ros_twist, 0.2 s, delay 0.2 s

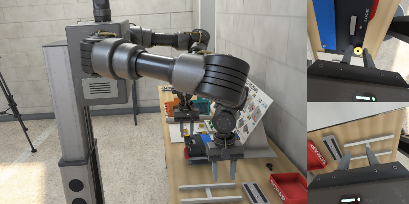R 440 -278 96, 1 0 -100, -100 -3 -1, 46. L 362 92 80, 0 0 -100, -100 5 0, 31. Base. Camera 232 -1069 637, -1 95 -32, 100 -1 -6

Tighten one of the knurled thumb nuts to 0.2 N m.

right_twist: {linear: {x: 0.000, y: 0.000, z: 0.000}, angular: {x: 0.00, y: 0.00, z: 0.00}}
right_gripper: {position: 0.046}
left_twist: {linear: {x: -0.001, y: 0.000, z: 0.002}, angular: {x: 0.00, y: 0.00, z: 1.95}}
left_gripper: {position: 0.031}
cmd_vel: {linear: {x: 0.000, y: 0.000}, angular: {z: 0.00}}
